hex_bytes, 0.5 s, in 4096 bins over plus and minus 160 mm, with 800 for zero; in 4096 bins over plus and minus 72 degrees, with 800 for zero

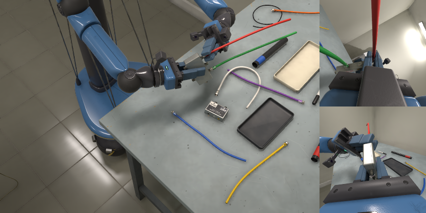R 116 759 660, 96 6 26, 27 -12 -96, 24. L 138 708 669, -35 -16 -92, -52 -79 34, 10. Base. Camera 932, -1 83 56, 100 1 0

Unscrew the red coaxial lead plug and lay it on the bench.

800800800800800800FDA80080080DAC47F666DFED800800800
